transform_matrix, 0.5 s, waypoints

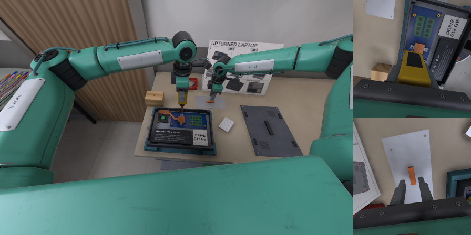R 621 -280 43, 1 0 -100, -99 16 -1, 29. L 511 -75 184, -1 -2 -100, -99 15 1, 42. Base. Camera 126 -9 573, 56 -6 -82, -10 -99 0
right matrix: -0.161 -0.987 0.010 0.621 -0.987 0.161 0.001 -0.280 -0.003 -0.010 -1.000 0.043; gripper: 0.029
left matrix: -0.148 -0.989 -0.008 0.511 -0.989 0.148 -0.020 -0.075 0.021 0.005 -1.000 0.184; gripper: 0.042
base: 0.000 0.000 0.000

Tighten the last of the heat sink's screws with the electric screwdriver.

right matrix: -0.161 -0.987 0.009 0.621 -0.987 0.161 0.001 -0.280 -0.003 -0.009 -1.000 0.042
left matrix: -0.123 -0.992 -0.009 0.512 -0.992 0.123 -0.019 -0.074 0.020 0.007 -1.000 0.196; gripper: 0.032
